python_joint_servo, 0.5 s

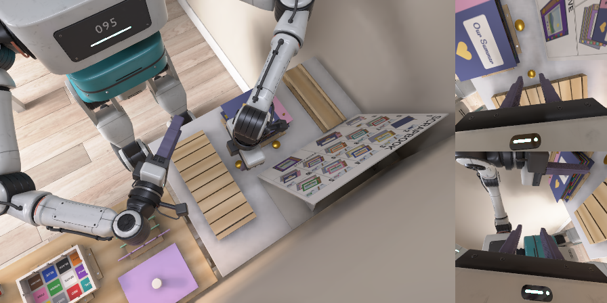R joints 63 28 -63 80 143 -87 18, 371 20 214, -62 76 -18, -1 -24 -97, 50. L joints 95 31 -102 90 95 -81 139, 495 142 61, -1 1 -100, 98 -17 -1, 44. Torso joints 283. Base. Camera 664 -62 859, -25 22 -94, 57 82 4
right.servo_j([1.099, 0.489, -1.095, 1.392, 2.495, -1.516, 0.319])
right.gripper.move(0.050)
left.servo_j([1.665, 0.538, -1.788, 1.579, 1.654, -1.409, 2.421])
left.gripper.move(0.044)
torso.move(0.283)
base.move(0.000, 0.000, 0.000)

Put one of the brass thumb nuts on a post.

right.servo_j([1.096, 0.495, -1.092, 1.394, 2.496, -1.522, 0.318])
left.servo_j([1.642, 0.540, -1.795, 1.579, 1.631, -1.384, 2.423])
